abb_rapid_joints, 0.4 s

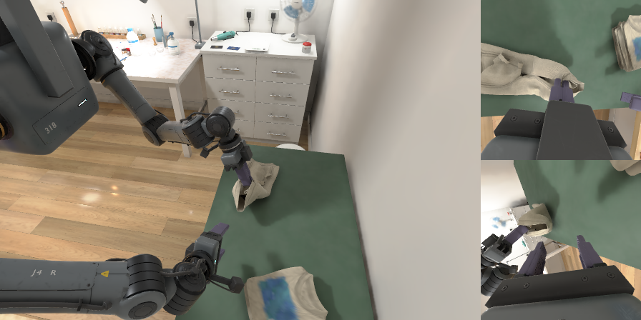R joints 97 50 -126 82 -11 44 -25, 587 -202 112, 11 81 -57, -8 -57 -82, 61. L joints 37 -12 -27 84 33 -98 -7, 624 -5 136, 39 -17 -91, -13 -98 13, 3. Torso joints 426. Base. Camera 708 -520 715, -14 71 -69, 98 19 -1
T_ROB_R: MoveAbsJ [96.7,49.7,-126.1,82.1,-11.3,44.4,-25.4], vmax, fine, tool0;
T_ROB_R: g_MoveTo 61.0;
T_ROB_L: MoveAbsJ [36.9,-11.9,-27.5,84.0,32.9,-98.2,-6.8], vmax, fine, tool0;
T_ROB_L: g_MoveTo 3.4;
Set_torso [426.5];
Set_base [0.0,0.0,0.0];

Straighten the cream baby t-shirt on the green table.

T_ROB_R: MoveAbsJ [96.7,49.7,-126.1,82.0,-11.3,44.4,-25.4], vmax, fine, tool0;
T_ROB_L: MoveAbsJ [39.9,-13.0,-32.2,77.0,32.7,-98.7,-3.5], vmax, fine, tool0;
T_ROB_L: g_MoveTo 1.0;
